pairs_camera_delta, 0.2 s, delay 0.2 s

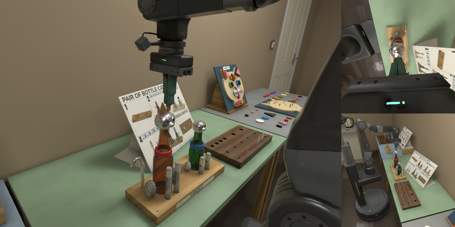R -4 -38 571, -5 94 35, -72 -27 64, 0. Base. Camera 483, 5 -94 -35

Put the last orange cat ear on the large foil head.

position x=-1 y=+13 z=+5 grip=-1 | base forward=+0 left=+0 turn_left=+0.0
